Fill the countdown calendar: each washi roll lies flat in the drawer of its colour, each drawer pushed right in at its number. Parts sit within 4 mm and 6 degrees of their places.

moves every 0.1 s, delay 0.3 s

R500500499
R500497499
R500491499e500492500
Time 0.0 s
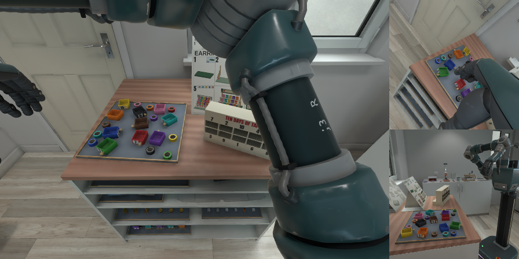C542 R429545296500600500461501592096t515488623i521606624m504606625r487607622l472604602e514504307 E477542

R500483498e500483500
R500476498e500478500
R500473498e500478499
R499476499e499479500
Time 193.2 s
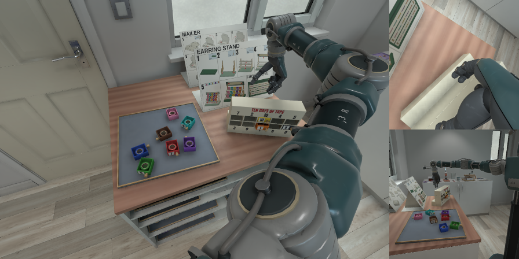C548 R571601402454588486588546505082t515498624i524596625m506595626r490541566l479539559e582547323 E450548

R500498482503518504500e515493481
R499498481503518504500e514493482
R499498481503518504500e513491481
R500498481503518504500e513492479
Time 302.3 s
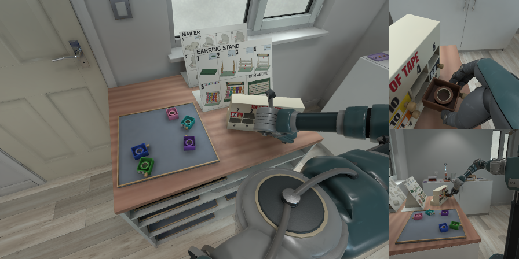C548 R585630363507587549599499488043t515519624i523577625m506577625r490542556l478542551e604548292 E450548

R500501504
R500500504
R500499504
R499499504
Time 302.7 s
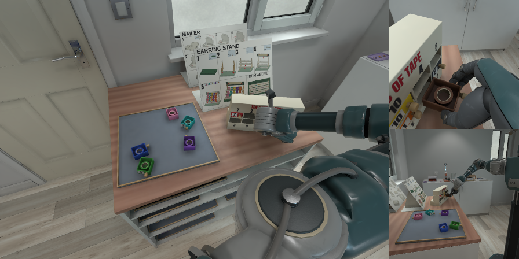C548 R585631364507586550599499489043t515519624i523577625m506577625r490542556l478542551e604548292 E450548

R500499505
R500499506
R499499505
hold
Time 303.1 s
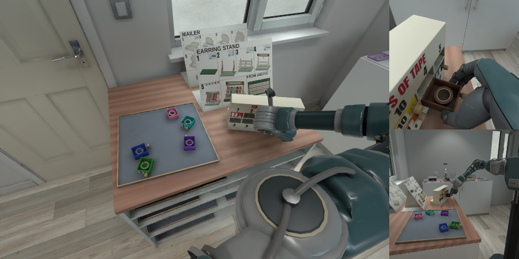C548 R586631366507586550599499489043t515519624i523577625m506577625r490542556l478542551e604548293 E450548

Rt505521496r500501499
hold
Rt504516497i500492499m500491498
Rt501506500i500497500m500497500r500499500
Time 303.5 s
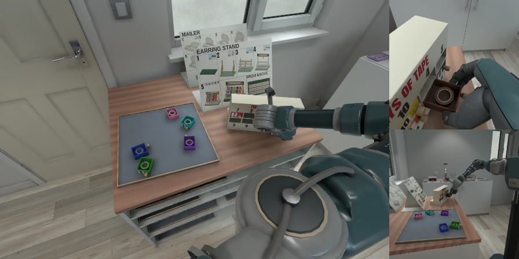C548 R586631367507587550599499488043t513519624i523577625m506577625r490542556l478542551e603548294 E450548

Rt499500500i500501500m500501500
Rt499499500i500501500m500501500
Rt500499500i500502500m500502500
Rt501498500i500502500m500502500
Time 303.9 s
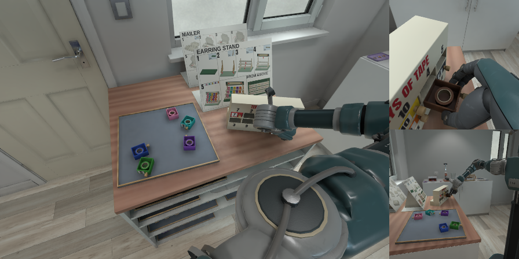C548 R586631367507587550599499488045t513518624i523577625m506578625r490542556l478542551e603548294 E450548

Rt501494500i500505500m500505500r500500502l500499501
R499499499t501494500i500505500r500500504
Rt502496500i500503500m500502500r500499503l501498505
Ri501500500r500499506l501499503
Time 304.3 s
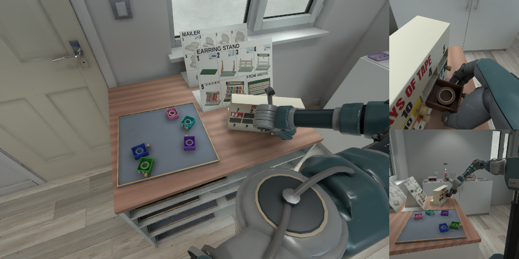C548 R586631368507586550599499489050t513516624i523580625m506581625r490542556l478542551e603548294 E450548

R499499499l501499506
R499493497i500499500r500499504
R499486494500501501500r500500502e504500490
R499480490499502502500r500500502e505500486
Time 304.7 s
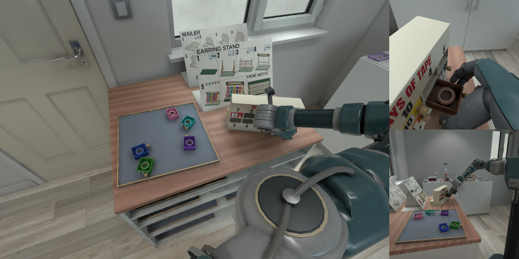C548 R586631368507586550599499489058t515511624i524584625m506584625r490541562l479540555e603548294 E450548

R499476489499504503500t500497500i500502500m501502500l500500501e505499485
R500479491498509505500t500491500i500508500m501508500e504502489
R501484494496513508500t500486500i500513500m500513500
R502487495496515510500t500487500i500512500m500513500
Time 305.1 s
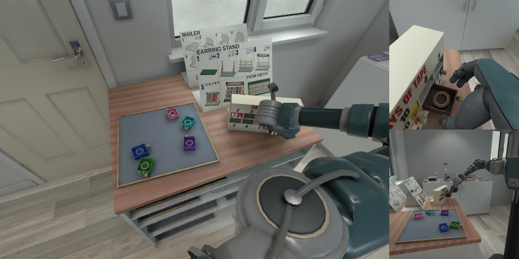C548 R586625365506587549599501487058t515511624i523583625m506584625r490540565l479539559e605548290 E450548

R502488495497516511500i500508500
R502488495498516511500
R502488495498516511500
R502488496499516511500
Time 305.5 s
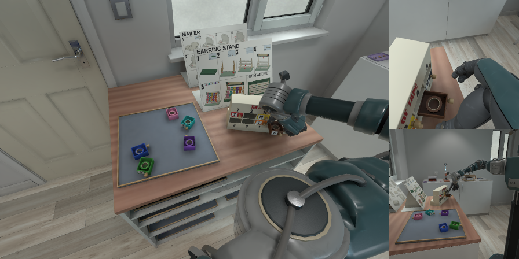C548 R587618362504590544594511468087t515496624i524597625m506598625r490540566l479539560e606549286 E450548

R502488497500516511500
R501488499501516511500e500498499
R500489500502516510500e500497500
R499491503503516510500e499492502
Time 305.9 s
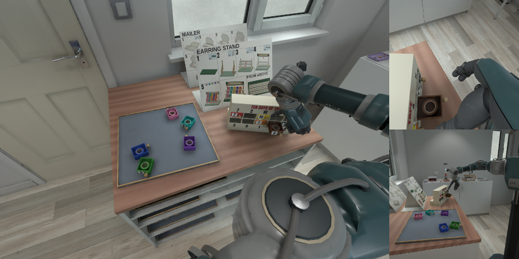C548 R588613360500591542581525447090t515494624i524599625m506599625r490540566l479539560e607551284 E450548

R498493506503516510500e499493503
R497496508504516510500e499502504
R496499509505516509500
R496502509505516509500
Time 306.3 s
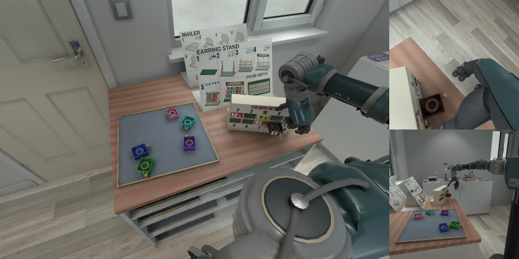C548 R588609361496589545561538431090t515494624i524599625m506599625r490540566l479539560e607550283 E450548

R496503509506516509500
R496504509507516508500
R496504508507516507500
R495505508507516507500
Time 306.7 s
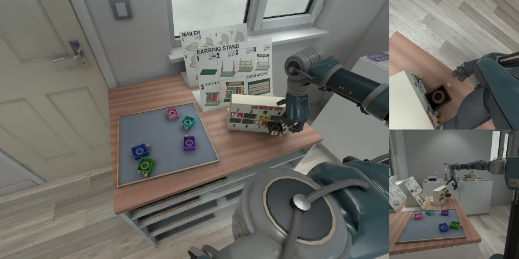C548 R587609366496585552538550422090t515494624i524599625m506599625r490540566l479539560e607551285 E450548

R495505508508516507500e500512499
R495505507508516506500e500511499
R496505506508515505500e500511498
R496503505506512504500e500506499
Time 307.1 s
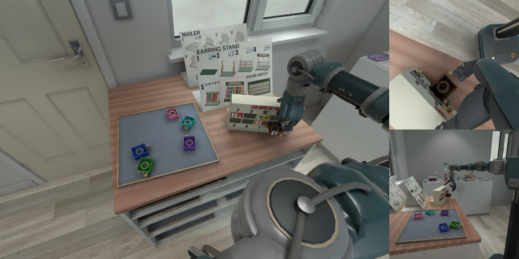C548 R585611370500579561513561422090t515494624i524599625m506599625r490540566l479539560e607554285 E450548

R497502503504507503500e500505499
R498501501502503501500
hold
R499500499500500500500
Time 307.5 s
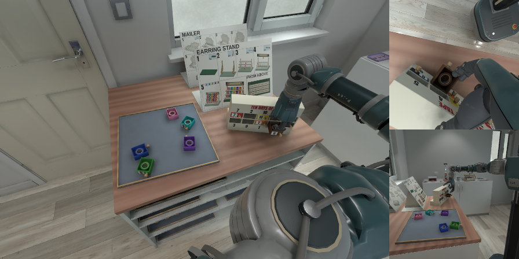C548 R584612373508573568493568427090t515494624i524599625m506599625r490540566l479539560e607558283 E450548

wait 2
R498502499
R497505498
R497508496
R498508493
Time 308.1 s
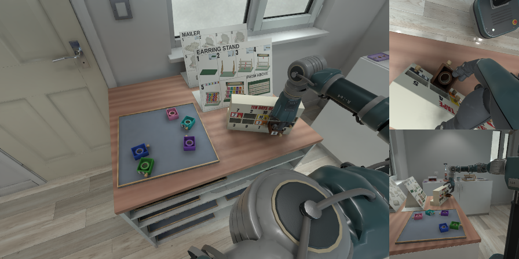C548 R584613373508572569492569428090t515494624i524599625m506599625r490540566l479539560e607559283 E450548

R498508491501500500500
R499509491502500500500
R499511492504500499500t501504501
R499512494506500499500t501508502
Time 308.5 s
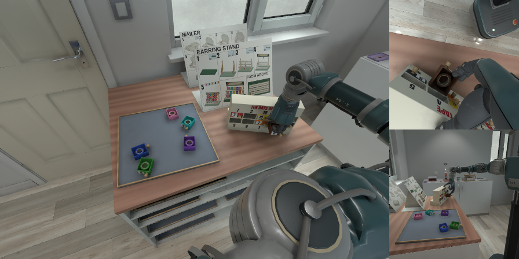C548 R584616372508572569492569428091t515493624i524599625m506599625r490540566l479539560e607559282 E450548

R499512495507500499500t501512503
R499511497508500499500t501516504
R500508501508500499500t500519505
R500505505508500499500t500522505e500509494
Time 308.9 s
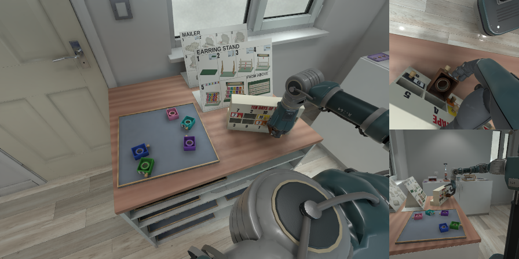C548 R584619370509567574493574433096t515483621i524599625m506599625r490540566l479539560e609560277 E450548

R501503508509500499500t500525505
R501502509510500499500t500527505m500497500
R501502507t500526504i501496501
R501503504502500499500t500525504i501495502m501495501
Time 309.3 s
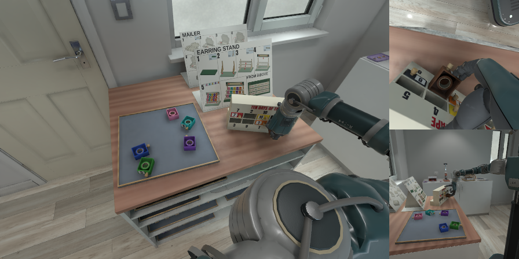C548 R584621371509557582494582443096t515483621i523602625m506602625r490540566l479539560e609562273 E450548

Rt500524503i501494501
Rt500525503i501494501m501495501
hold
Rt500525503m501496501
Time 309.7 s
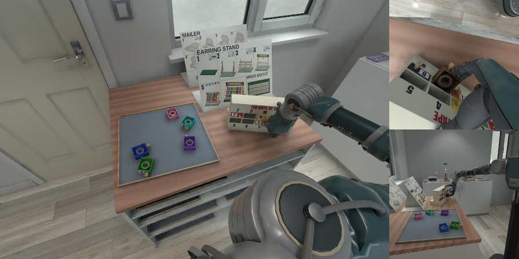C548 R584620373509549586494587451096t515490623i523602625m506602625r490540566l479539560e610564272 E450548

R501503501i501497501m501497501
R500501499
R500499498498500499500
R500496498496500499500t500523503
